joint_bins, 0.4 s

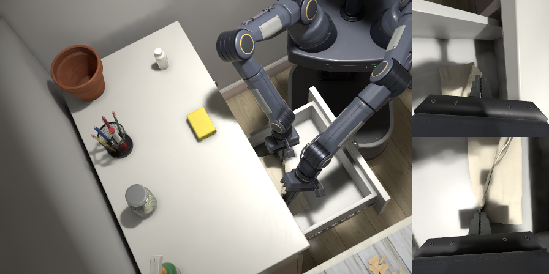R joints 25 52 18 107 96 -31 35, 474 -252 756, 18 -2 -98, 41 -91 9, 3. L joints -24 88 17 40 140 -30 68, 666 -231 831, 43 -43 -79, 21 -81 55, 2. Torso joints 522. Camera 1191 -208 2643, -38 -16 -91, -6 99 -14

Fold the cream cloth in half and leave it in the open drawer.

104 105 116 147 91 107 170 12 132 133 135 116 129 122 117 11 128
